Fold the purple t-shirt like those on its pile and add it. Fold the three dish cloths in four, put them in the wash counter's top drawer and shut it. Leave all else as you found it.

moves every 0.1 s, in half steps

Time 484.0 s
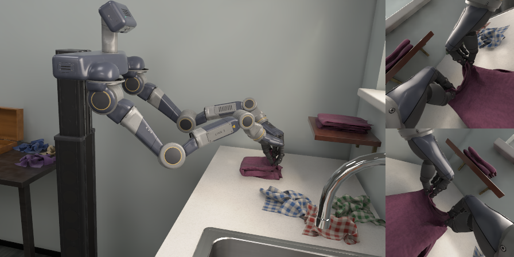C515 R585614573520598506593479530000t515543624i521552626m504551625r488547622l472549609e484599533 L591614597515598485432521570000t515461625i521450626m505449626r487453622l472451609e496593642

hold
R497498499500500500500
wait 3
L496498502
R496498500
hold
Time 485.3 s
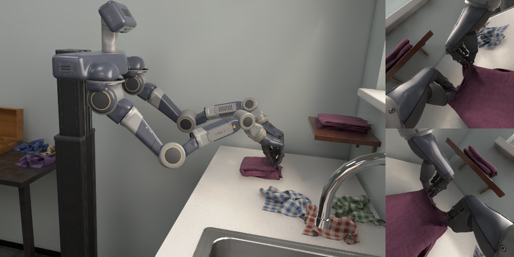C515 R585614573519598506593480530000t515543624i521552626m504551625r488547622l472549609e485598533 L591614597514598485432520571000t515461625i521450626m505449626r487453622l472451609e497592642

R508516494497500508500 L507514496507500505500
R509518496495500509500 L507520496508500507500
R505520497495500509500 L505522497508500507500
R502522499496500511500 L504522498508500507500
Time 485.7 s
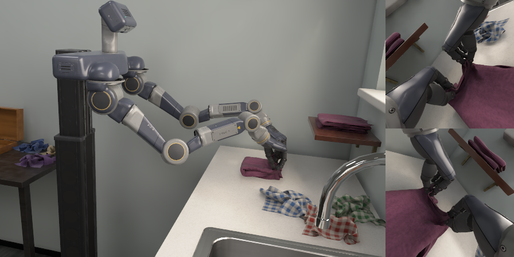C515 R587619572513599504594487530000t515543624i521552626m504551625r488547622l472549609e487595534 L593619596508599491431513572000t515461625i521450626m505449626r487453622l472451609e499587640

R500520500496500511500 L500518500507500505500
R500514500497500508500 L497512499506500504500
L496508500504500503500i497525487
hold
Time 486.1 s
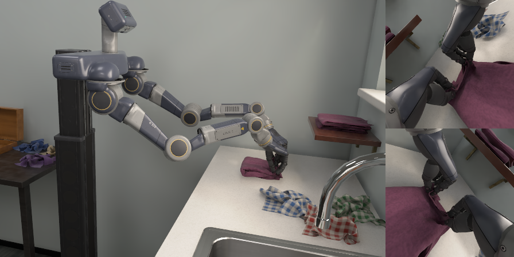C515 R587622572506600502595493531000t515543624i521552626m504551625r488547622l472549609e489593536 L594622596505600495431507572000t515461625i521450626m505449626r487453622l472451609e501584638

hold
R497500499
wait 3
R497500499
hold
hold
Rt505535481i497478489m501491495r500502500l500502500 Lt505463480i497521489m500510494r500498500l500498500
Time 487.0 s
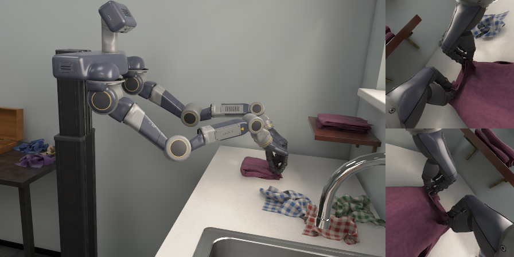C515 R588622572507600502595493531000t515543624i522552626m504551625r488547622l472549609e489593536 L594622596505600495431507572000t515461625i521450626m505449626r487453622l472451609e501584638

Rt502515492i499494497m500502498r499511501l499509501 L497498499t502483492i499502499m499498498r500489501l498490501
Rt500490499i499511499m500512499r499523502l499520501 Lt500507499i500487500m499485500r499480500l498482501
Rt500480500i499516500m500517500r500516500l500520500 Lt500516500i499482499m500487499r500484500l500483500
Rt500477501i499519499m500517501l501513499 Lt500520501i499484498m500485500r501492499l501489499
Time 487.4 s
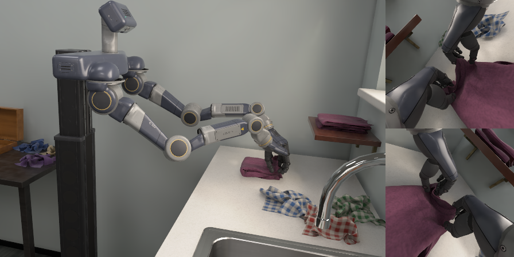C515 R588622572506600502595493531019t515531623i521565626m504565625r487566623l472569610e489593536 L594622596505600495431507572019t515470624i521435625m504435625r487435622l471434610e501584638

R498498501t500486501i499514499m500513501r501505498l501506499 Lt500512501i500490499m500492500r501493500l501493499
Rt500496500i499508498m500508500 Lt500504500i500497500m500496500l501495499
Rt500501501m500504500
Rt500504500i500504500m500503500l500499500 Lt500499500m500501500
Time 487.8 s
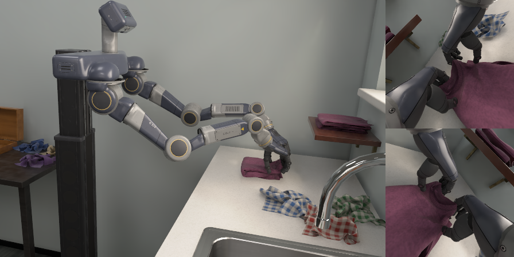C515 R588622572507600502595493531037t515523624i520575624m504575625r488570621l472573609e489593536 L594622596505600495431507572033t515477624i521430625m504429625r488430622l472428609e501584638

R497498499t501513498i500496501m500497500 L498498501t500498500i500499500m500499500r500502500l500502500
R499498498t502523493i500488499m500492499r500499500 Lt500494499i500501500m500501500r500504500l500504500
Rt503529489i500483497m500490498 Lt501490499i500503500m500502500
R497496499t502518493m500493498r500498500l500498500 L498498501t501490498i500505499
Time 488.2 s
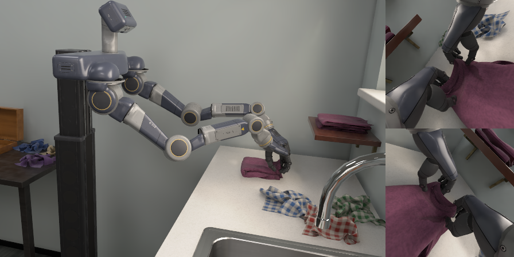C515 R588622572507600502595493531002t517549617i521563623m504567624r488569621l472572609e489593536 L594622596505600495431507572024t516469623i521431625m504431625r488433622l472431609e501584638

R497496499t500501501i500497500m500497500r500496500l500496500 Lm500502500r500502500l500502500
Rt499493504i500500501r500496500l500496500 L498496501t500498500i500502500m500502500r500503500l500503500
R499498498t499491504i500501501m500500501r500496500l500497500 Lt499511502i500496501m500498500r500496500l501496500
Rt499492504m500499501r500497500l500497500 Lt499511502i500496501
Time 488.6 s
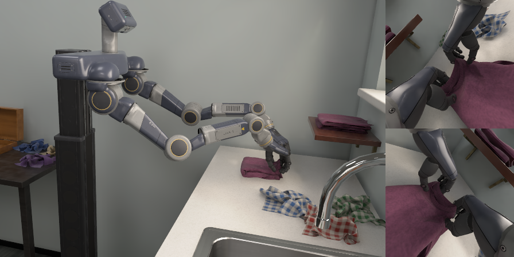C515 R588622571507600502595493531008t516542621i521564624m504566624r488565621l472567609e489592536 L594622596505600495431507572025t516471624i521432625m504431625r488433622l472431609e501583638

R497496499t499494503i500502501m500500501 Ll500495500
Rt499495502i500502501r500498500l501498500
R497498499m500499500l501498500
Rr500498500
Rt500498501
hold
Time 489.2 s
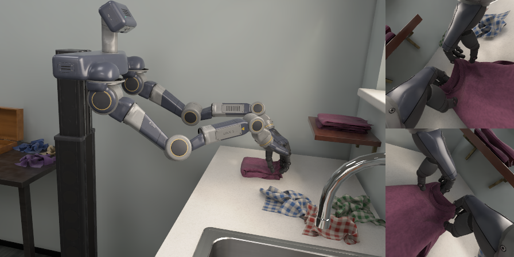C515 R588622571507600502595493531016t515535624i521566625m504565625r488561621l473564609e489592536 L594622596505600495431507572031t515476624i521430625m504430625r488430622l472427609e501583638

hold
Rl500499500
R496496500
hold
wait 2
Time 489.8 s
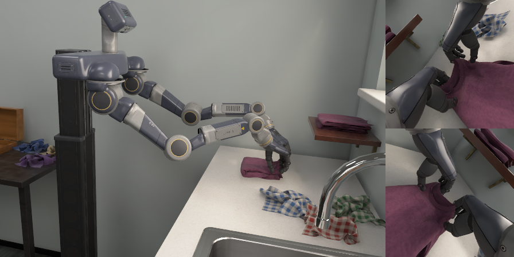C515 R588622571507600502595493531016t515535624i521566625m504565625r488561621l473563609e489592536 L594622596505600495431507572031t515476624i521430625m504430625r488430622l472427609e501583638

R502498499501500497500 L502498499
R509498496502500495500 L510498497498500496500
R518498491503500492500t500499500 L520496495495500494500
R526496489504500489500 L525494497491500491500
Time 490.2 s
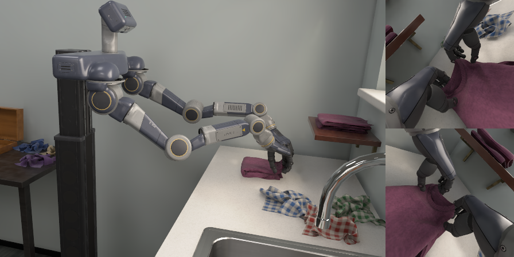C515 R591622570511599504595488531016t515534624i521566625m504565625r488561621l473563609e489592535 L598622596507599492431511572031t515476624i521430625m504430625r488430622l472427609e503580637

R526494489504500485500 L523492498488500488500
R519490489505500484500 L519490502488498488500
R509480487504502489500 L511476508491496491500
R504466485500504496500 L503464514495496494500
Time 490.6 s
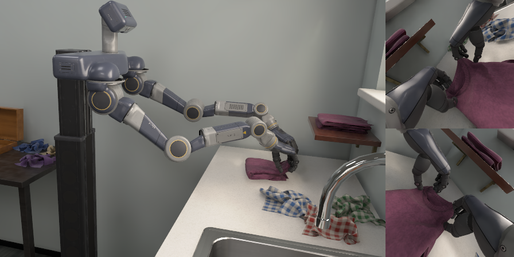C515 R596619568520598506593479529017t515534624i521566625m504565625r488561621l473563609e489593534 L603618596515598485431521569031t515476624i521430625m504430625r488430622l472427609e503578637

R500458487500504500500 L499458521498496496500
R497456490500504500500 L498458523499496498500
R496464493501506502500 L498464523499496498500
R496472497499508503500 L496474524500496500500
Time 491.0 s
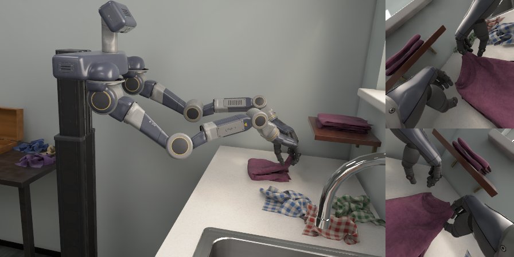C515 R596610565519598505595480525017t515534624i521566625m504565625r488561621l473563609e490590534 L603610601517597484430523567031t515476624i521430625m504430625r488430622l472427609e503579640

R496476502498510505500 L489478523502496504500
R493478504498510505500 L484476526504494503500
R491480504498510505500e512480501 L477480529504494503500
R489482505498508505500 L472482529502496504500
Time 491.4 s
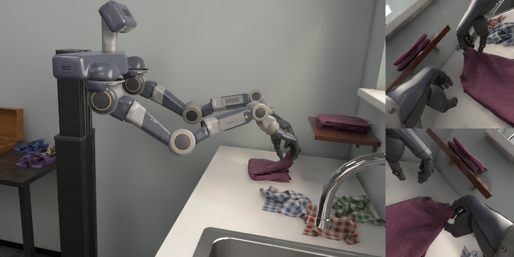C515 R595606566515599503597484518017t515534624i521566625m504565625r488561621l473563609e492587534 L600606607515598487426520565031t515476624i521430625m504430625r488430622l472427609e502582643

R487484506499510507500 L467484532502496504500
R487486511501510506500 L464486531504496503500
R488490512500508504500 L466490530504496503500
R489494510499506503500t500490500i500504500m500505500r500509500l500508500 L470494526
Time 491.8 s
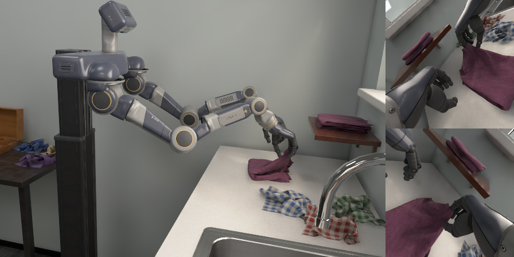C515 R593604568511599502599488512017t515533624i521566625m504565625r488562621l473563609e494585536 L593604614514598489424518563031t515476624i521430625m504430625r488430622l472427609e498588648

R490496507499504503500 L477498518501498502500
R494498505l500508500 L485498510
L491498504
hold
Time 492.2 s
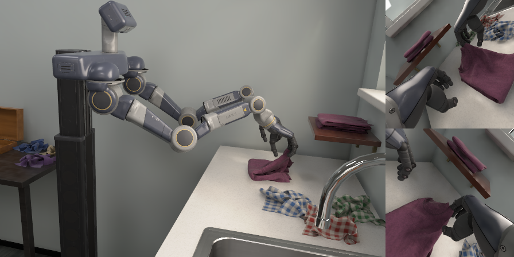C515 R592604569510599501599489511031t515524624i521570625m504570625r488570621l473572610e494584537 L591604616514599490424517562031t515476624i521430625m504430625r488430622l472427609e497591649

L497498499
R495498498500502500500
hold
hold
R492500502
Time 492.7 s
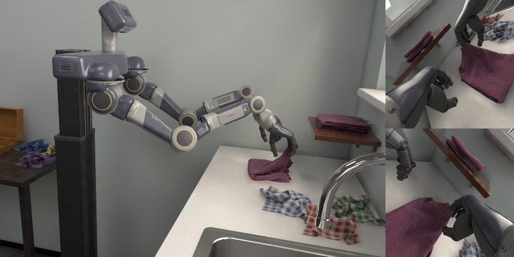C515 R592604569510599501599490510031t515524624i521570625m504570625r488570621l473572610e494585537 L591603616513599490424517562031t515476624i521430625m504430625r488430622l472427609e497591649

R487500504
R476498510500504500500
R467498514500506500500
R463498516500506500500
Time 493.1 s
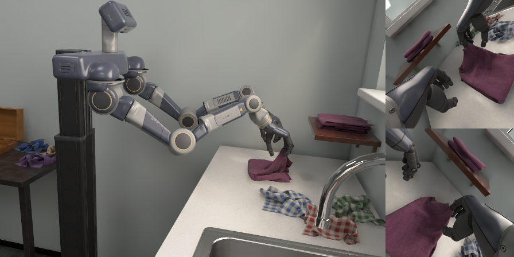C515 R588604571511599501599489508031t515524624i521570625m504570625r488570621l473572610e492588537 L591604616513599490424517562031t515476624i521430625m504430625r488430622l472427609e497591649

R464498513500508500500
R471498510500508500500
R481502507500506500500
R488512503499506498500
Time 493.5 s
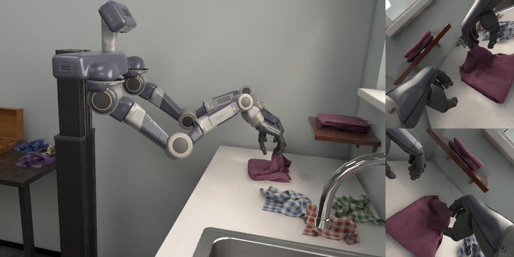C515 R582604574511599500599489502031t515524624i521570625m504570625r488570621l473572610e490592537 L591603616513599490424517562031t515476624i521430625m504430625r488430622l472427609e497591649

R492522502500506496500
R494532501501504493500
R493540499501504493500
R495542498499504494500
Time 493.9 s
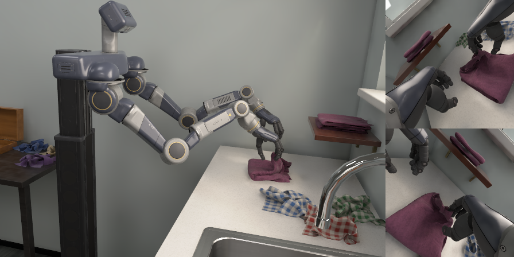C515 R581611574515599500599485499031t515524624i521570625m504570625r488570621l473572610e486597537 L591603616513599490424517562031t515476624i521430625m504430625r488430622l472427609e497591649

R497540499499506494500
R500536500498504492500
R502534499500504491500
R505530497501504493500
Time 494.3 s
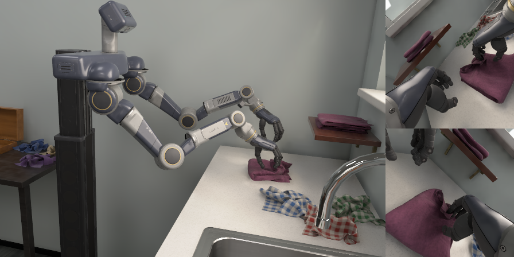C515 R581619574521598499598479495031t515524624i521570625m504570625r488570621l473572610e482602537 L591603616513599490424517562031t515476624i521430625m504430625r488430622l472427609e497591649

R505526497499502494500
R504518498500502496500
R501510497
R501504497
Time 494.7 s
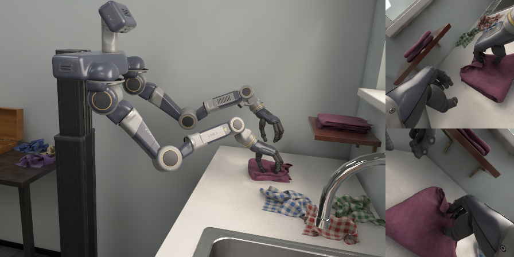C515 R583623574523597499597476494031t515524624i521570625m504570625r488570621l473572610e480603537 L591603616513599490424517562031t515476624i521430625m504430625r488430622l472427609e497591649

R499500498499500498500
hold
Rm500500501
hold
Ri500500501
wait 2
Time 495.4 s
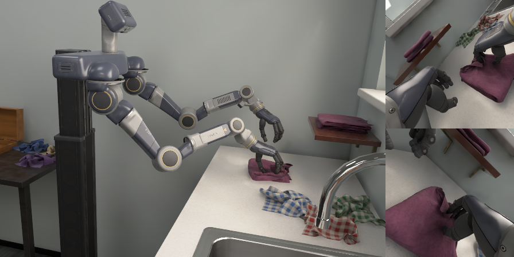C515 R583624574524597498597476494031t515524624i521570626m504570626r488570621l473572610e480604537 L591603616513599490424517562031t515476624i521430625m504430625r488430622l472427609e497591649

hold
R501496497i501500500
R504490498501500497500
R509484496499502494500i500500499
R513480496500502491500
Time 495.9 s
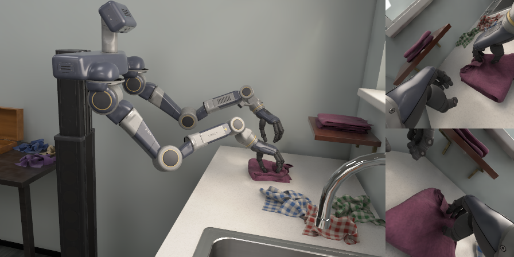C515 R585622573526596498596474493031t515524624i522570626m504570626r488570621l473572610e481603537 L591603616513599490424517562031t515476624i521430625m504430625r488430622l472427609e497591649

R515482495501500493500
R519490493499500494500
R523496493
R526498494
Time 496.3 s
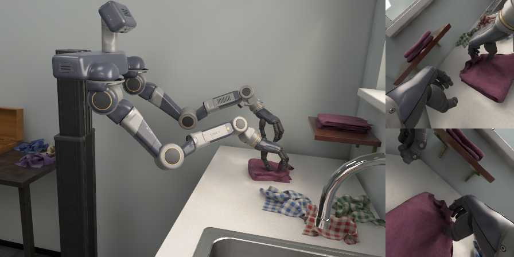C515 R589620572530595498595470493031t515524624i521570625m504570626r488570621l473572610e483601537 L591603616513599490424517562031t515476624i521430625m504430625r488430622l472427609e497591649

R529500495
R526504494
R518508496
R510510497
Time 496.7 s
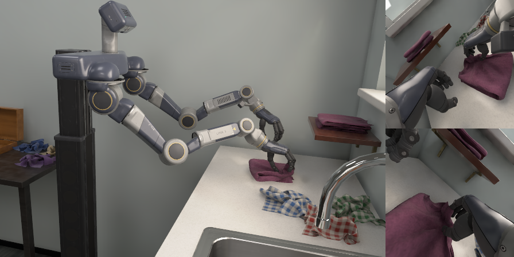C515 R595621571530595498595470493031t515524624i521570625m504570626r488570621l473572610e486597538 L591604616513599490424517562031t515476624i521430625m504430625r488430622l472427609e497591649

R503512496
R501510497
R499508498
hold
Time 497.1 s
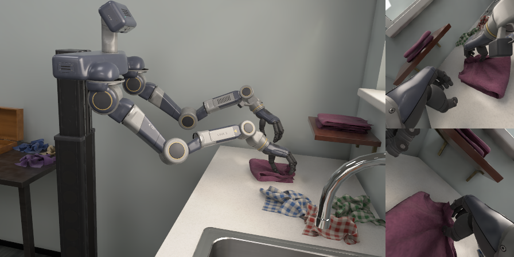C515 R596623571530595498595470493031t515524624i521570625m504570626r488570621l473572610e486597539 L591603616513599490424517562031t515476624i521430625m504430625r488430622l472427609e497591649

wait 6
R497500499
R497504499
R497506499
R497506499t500500501
